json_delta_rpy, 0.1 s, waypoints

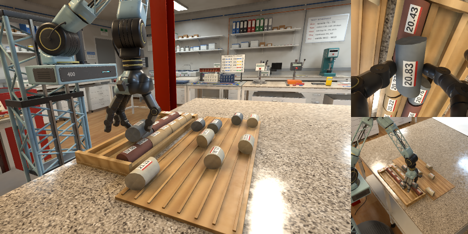R 563 -139 109, 2 -1 -100, -98 -20 -1, 39, tips 0 -32 176, 30 95 176, 0 30 178, -30 98 175. Base. Camera 931 -636 301, -41 87 -27, 91 42 -3

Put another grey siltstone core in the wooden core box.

{"arm": {"position": {"x": -52.0, "y": -1.9, "z": -2.0}, "rotation": {"roll": 0.2, "pitch": 0.3, "yaw": -11.3}, "grip": 0.16, "thumb": {"thumb_x": 0.0, "thumb_y": 26.7, "thumb_z": -9.6}, "index": {"index_x": 0.0, "index_y": -0.4, "index_z": 0.2}, "middle": {"middle_x": 0.0, "middle_y": -40.1, "middle_z": -17.1}, "ring": {"ring_x": 0.0, "ring_y": 0.8, "ring_z": -0.5}}, "base": {"forward": 0.3, "left": 0.0, "turn_left": 0.0}}
